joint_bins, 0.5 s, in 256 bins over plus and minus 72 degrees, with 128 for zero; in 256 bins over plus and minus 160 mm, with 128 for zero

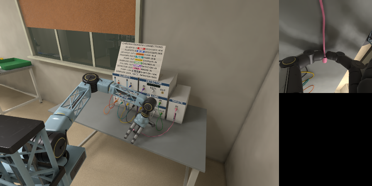R joints -5 74 -82 110 74 95 97, 488 -366 13, 1 31 -95, -94 32 9, 3, tips 0 -16 158, 30 125 157, 0 10 161, -30 124 157. Torso joints 395. Base. Camera -340 -492 774, 88 13 -45, 16 -99 4

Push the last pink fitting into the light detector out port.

127 125 124 127 124 131 129 0 128 139 121 128 118 136 128 111 116 128 118 136 128 128 128 128
